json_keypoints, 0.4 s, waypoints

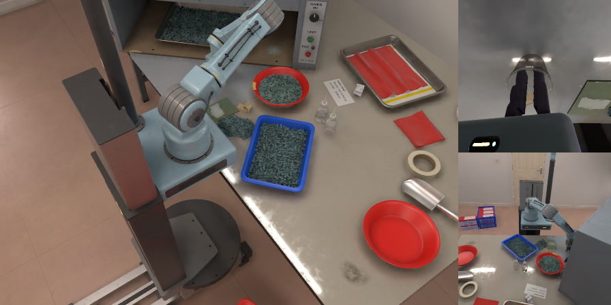R 405 348 30, 2 3 -100, 19 -98 -2, 11. Base. Camera -254 -781 1228, 31 51 -80, 84 -54 -3
{"arm": {"points": [402.1, 344.6, 150.1, 402.0, 362.9, 30.5, 408.0, 332.5, 29.8]}, "base": [0.0, 0.0, 0.000]}

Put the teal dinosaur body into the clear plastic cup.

{"arm": {"points": [393.0, 332.3, 200.4, 395.3, 360.9, 81.6, 407.4, 315.4, 80.2]}, "base": [-0.1, 0.0, 0.000]}
